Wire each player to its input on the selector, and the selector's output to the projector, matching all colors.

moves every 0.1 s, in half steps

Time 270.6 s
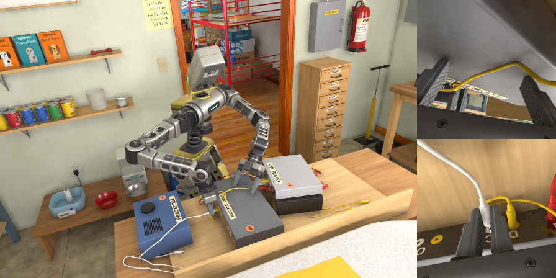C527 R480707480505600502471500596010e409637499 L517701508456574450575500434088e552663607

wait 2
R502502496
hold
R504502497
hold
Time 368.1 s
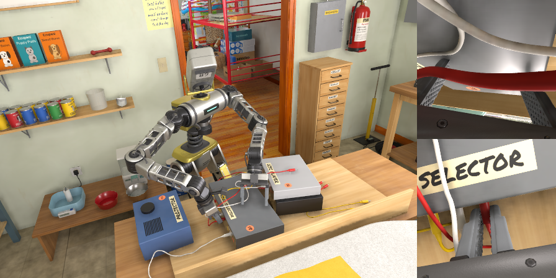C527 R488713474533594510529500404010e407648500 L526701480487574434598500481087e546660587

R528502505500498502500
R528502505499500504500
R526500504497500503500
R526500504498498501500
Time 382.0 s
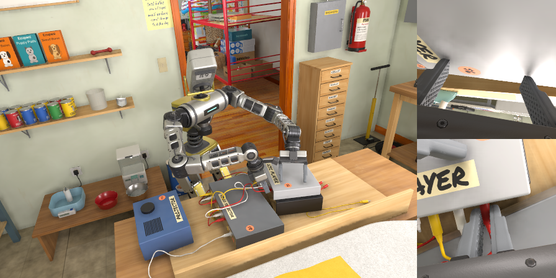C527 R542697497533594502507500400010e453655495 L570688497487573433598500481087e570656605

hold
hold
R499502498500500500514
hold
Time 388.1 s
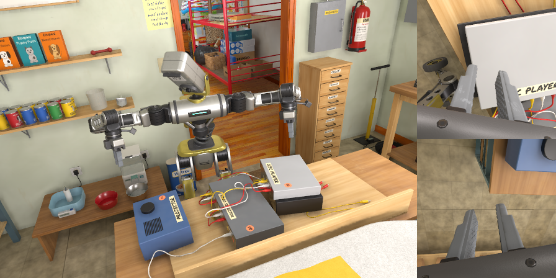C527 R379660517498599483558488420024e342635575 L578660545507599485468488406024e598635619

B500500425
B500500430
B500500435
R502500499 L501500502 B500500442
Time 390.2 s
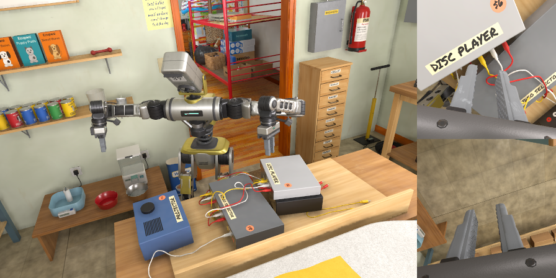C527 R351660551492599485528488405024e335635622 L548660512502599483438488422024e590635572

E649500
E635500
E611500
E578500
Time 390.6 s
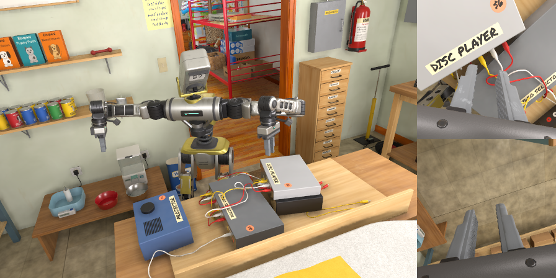C527 R351660551492599485528488405024e335635623 L548660512502599483438488422024e590635572

hold
hold
hold
hold
hold
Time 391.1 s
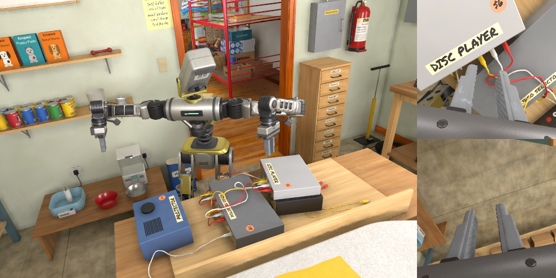C527 R351660551492599485528488405024e335635623 L548660512502599483438488422024e590635572

hold
hold
L520510496498494499500
L544520492497488496500
L573534486495482496500
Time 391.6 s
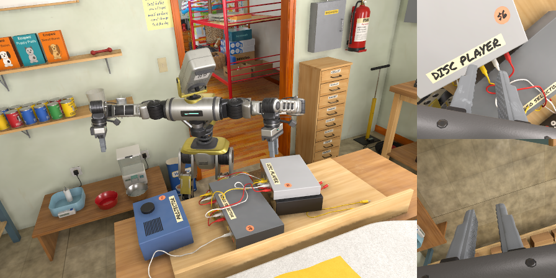C527 R351660551492599485528488405024e335635623 L554663511504598482442488419024e591634575

L593544480494476495500
L609546478493470492500
L617542477492468489500
L621536477493468488500
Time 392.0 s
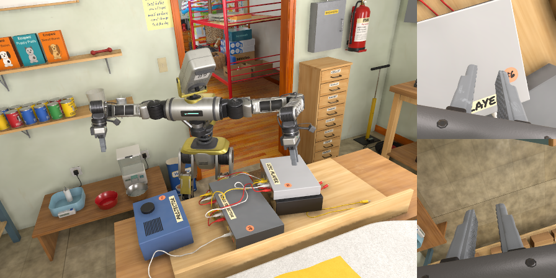C527 R351660551492599485528488405024e335635623 L574671507513597479458486410024e592632584

L624532476493468488500
L624530476494468489500
L623532478494468489500
L621534477494468489500
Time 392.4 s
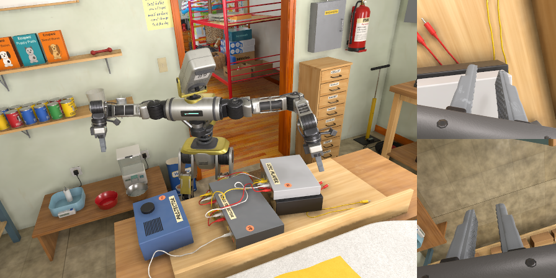C527 R351660551492599485528488405024e335635623 L600678502525595480479485403024e592632585

L619536476494468489500
L609552478497470488500
L601568481497472488500
L592578483498476490500
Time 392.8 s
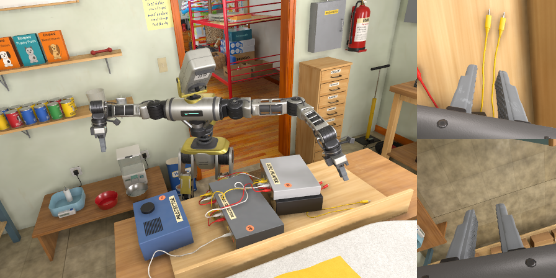C527 R351660551492599485528488405024e335635623 L627691498538591485501484401024e591635578

L582580485498478490500
L561566487499482493500
L540546490498488495500
L519524493
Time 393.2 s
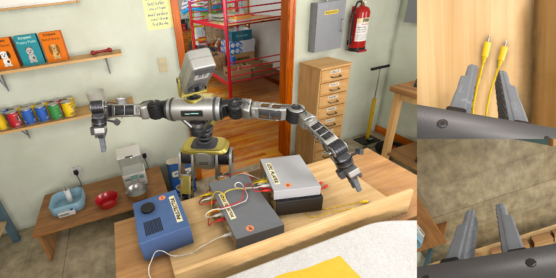C527 R351660551492599485528488405024e335635623 L639703496544589489512483402024e589641568

L506508496
L499500497500500500500
hold
L500504500
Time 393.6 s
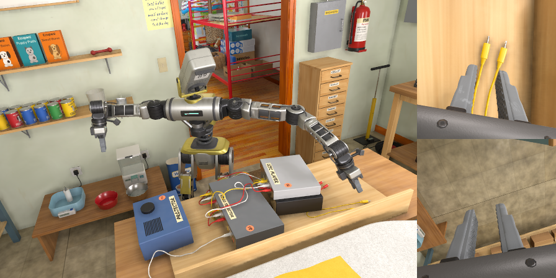C527 R351660551492599485528488405024e335635623 L639703496544589489512483402024e588641567

L512524499500502500500
L525548498
L536564495500502500500e480526458
L536566493500502500500
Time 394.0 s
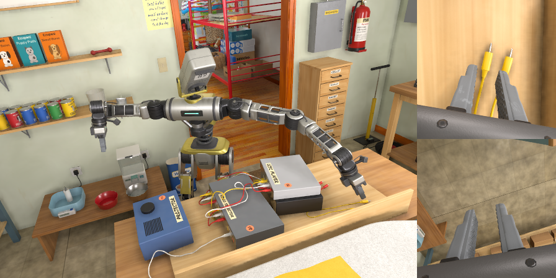C527 R351660551492599485528488405024e335635623 L644712495543589489511483402024e586645562

L526548492
L512534499
L504514500
hold
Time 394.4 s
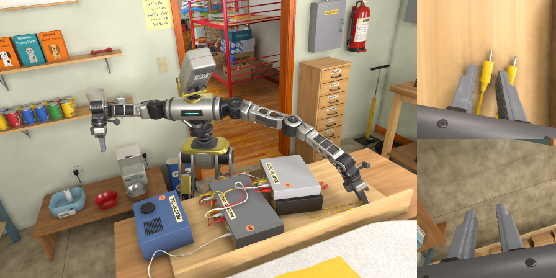C527 R351660551492599485528488405024e335634623 L647719495544589489510483402024e582650556

L501504498500500500476
hold
hold
hold
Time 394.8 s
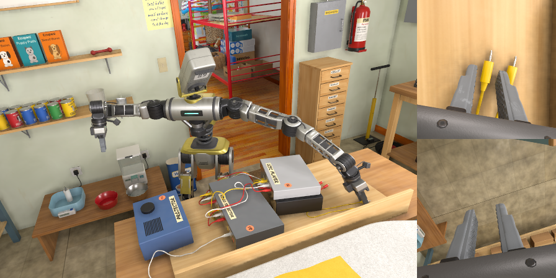C527 R351660551492599485528488405024e335634623 L647719494544589489510483402016e581650556

hold
L500502500
hold
hold
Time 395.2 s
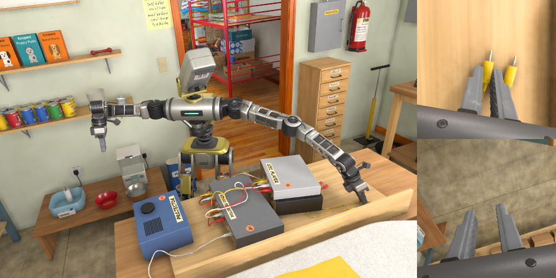C527 R351660551492599485528488405024e335634623 L647719494544589489510483402010e582650556

L500484500
L498464499
L492448494498498499500
L483444485495498496500
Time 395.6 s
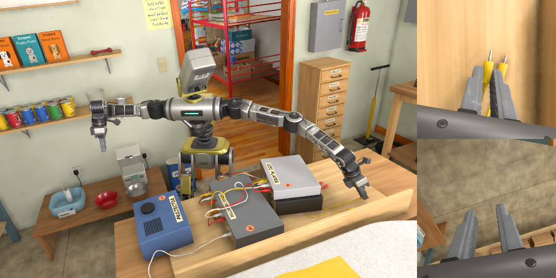C527 R351660551492599485528488405024e335634623 L646712493544589488511482402010e584647558

L472442474494496493500
L465440466493494490500
L461440462492494489500
L460440463493494492500
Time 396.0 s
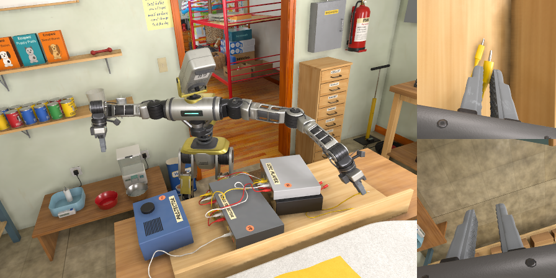C527 R351660551492599485528488405024e335634623 L640700487550585486512477404010e586642561

L459440465493496492500
L458442467492496494500
L459444470494498495500
L460444472494498495500
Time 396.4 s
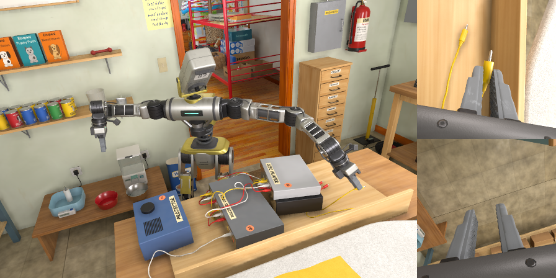C527 R351660551492599485528488405024e335634623 L630686479555582482514470405010e585641560

L459446474493498497500
L458446476492500498500
L456446475492502498500
L456446477492500498500
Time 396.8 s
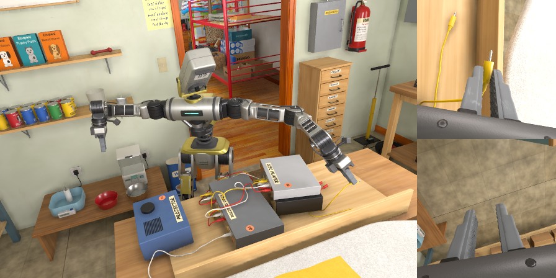C527 R351660551492599485528488405024e335634623 L621675474556580478513465407010e584639558

L456446477494500499500
L457444478492500498500
L456444477492502498500
L457444478492500498500
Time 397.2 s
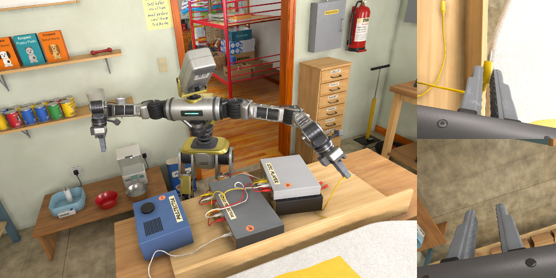C527 R351660551492599485528488405024e335634623 L611664470557578473512460409010e583637555

L459450479494500499500
L466460482494500499500
L481472489
hold
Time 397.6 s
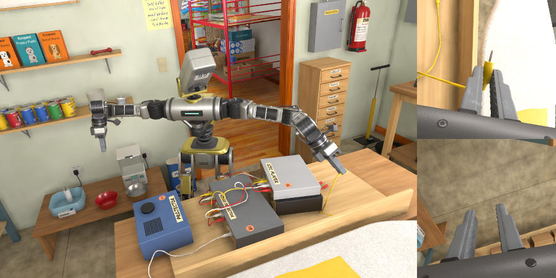C527 R351660551492599485528488405024e335635623 L606658467557577472512458410010e580636551

hold
hold
hold
hold
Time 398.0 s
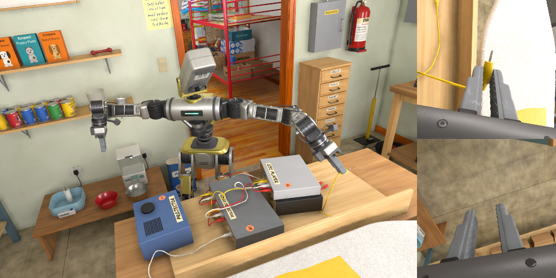C527 R351660551492599485528488405024e335634623 L606657467557577471512458410010e580636551

L498496499
hold
L498490499495500497500
L500480496486500493500
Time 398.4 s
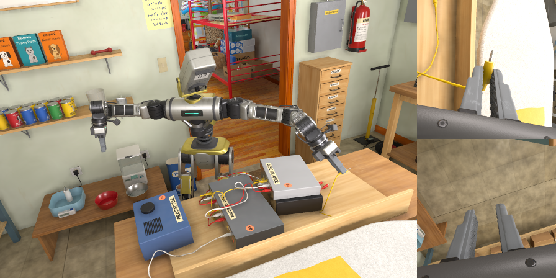C527 R351660551492599485528488405024e335634623 L606657466558576470512455411010e580636552

L501466494475500486500
L504448491465500479500
L502434490463500476500
L501432494468500478500
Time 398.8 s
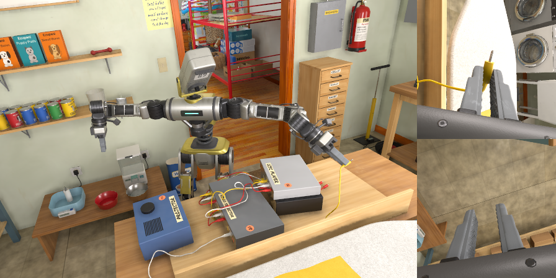C527 R351660551492599485528488405024e335634623 L606645465568557454504435424010e583636556

L503438495475500482500
L503438495482500487500
L500434496486500491500
L497432496488500492500
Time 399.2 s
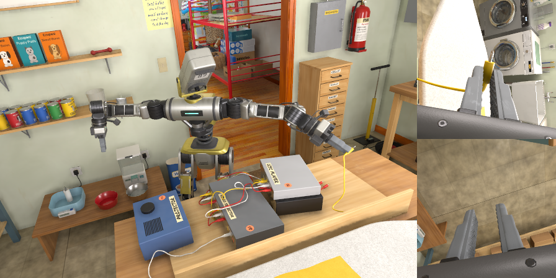C527 R351660551492599485528488405024e335634623 L607631464572545447497425433010e584635557

L499432497486500491500
L499432497486500491500
L499436497488500492500
L499444497490500493500
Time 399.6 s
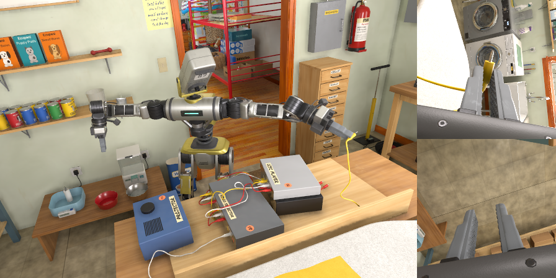C527 R351660551492599485528488405024e335634623 L606617463575535443493420441010e583633555

L499460497492500494500
L498480499
L500494500
hold
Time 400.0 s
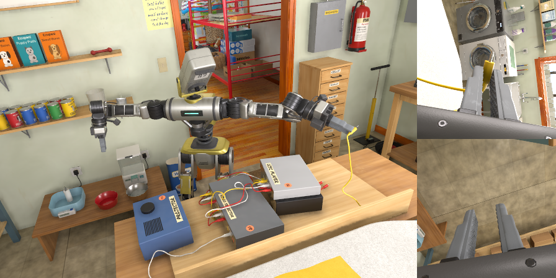C527 R351660551492599485528488405024e335634623 L606613463575532442491418443010e582632554

hold
hold
L500476500498500499500e496488498
L499446502496500498500
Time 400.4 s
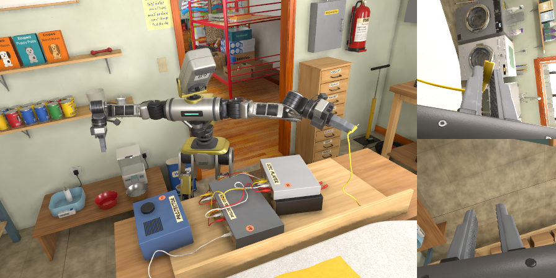C527 R351660551492599485528488405024e335635622 L606610463575532442491418444010e582631554

L498420504493500497500
L499408502492500494500
L501404503492500494500
L498402504492500494500
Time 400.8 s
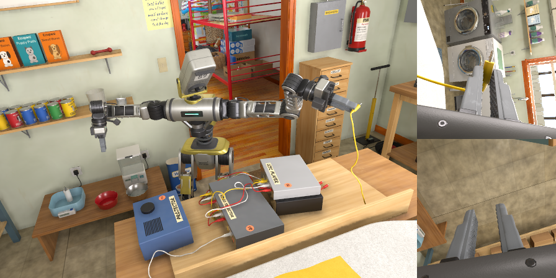C527 R351660551492599485528488405024e335635622 L606591463576526441488415448010e578625549

L496402505492500494500e476450485
L495402506492500494500e478438494
L491402509490502493500e481434502
L488404512490502493500e479436508
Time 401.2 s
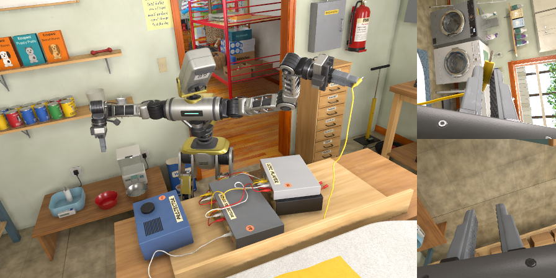C527 R351660551492599485528488405024e335635623 L605570465577519439484413453010e573613547

L482404514489500495500e473436510
L480404519487500494500e474436514
L476406522487502494500e476440518
L475412526487502494500e475442519
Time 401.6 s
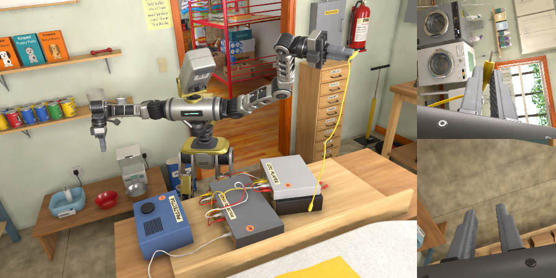C527 R351660551492599485528488405024e335635622 L600550469577511437480410461010e567600550

L470422532489502495500e480454519
L466434539491500496500e487470518
L467454542493500497500
L469472543
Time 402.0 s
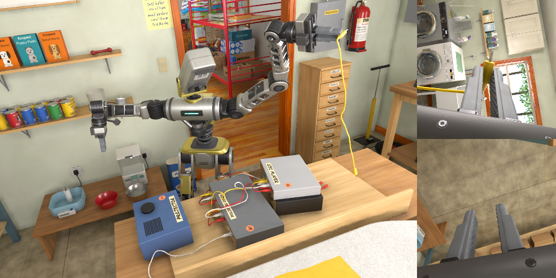C527 R351660551492599485528488405024e335634623 L593538477577504436478408467010e564592554

L470488546498500499500
L469494547
L471500548
L470500546
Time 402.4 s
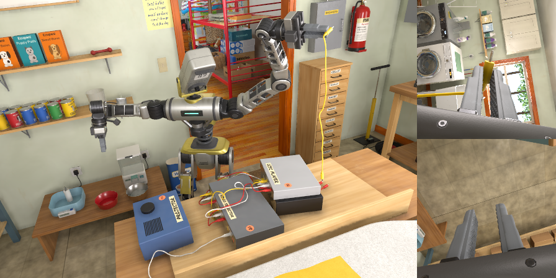C527 R351660551492599485528488405024e335634623 L587537487577504436477408467010e567593558

L473500545
L475500539
L485500524
hold
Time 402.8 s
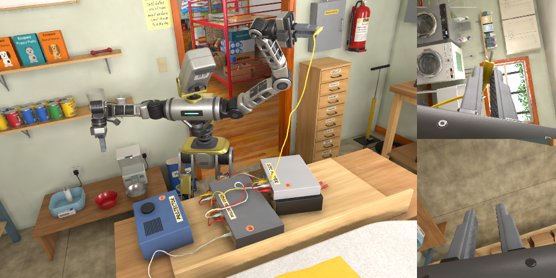C527 R351660551492599485528488405024e335634623 L582536494577504436477408467010e569593560

hold
hold
hold
hold
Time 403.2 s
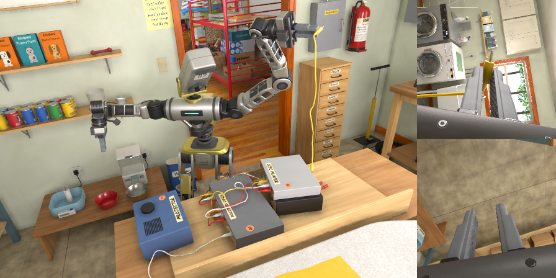C527 R351660551492599485528488405024e335634623 L583536494577504436477408467010e569593560

hold
hold
hold
hold
